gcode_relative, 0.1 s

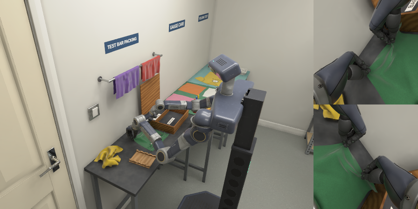R 618 -74 832, -2 -1 -100, 90 43 -2, 0, tips 16 43 126, 22 53 126, 6 50 127, -13 47 122, -28 49 110. L 627 64 832, -1 0 -100, -90 43 1, 0, tips 13 -47 123, 22 -48 125, 2 -50 125, -13 -47 121, -28 -49 109. Base. Camera -173 1129 1831, 44 -76 -48, -86 -50 1

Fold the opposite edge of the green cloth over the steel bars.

T1 G91 G1 X-0.5 Y1.6 Z3.9
T2 G91 G1 X-1.9 Y0.2 Z4.0
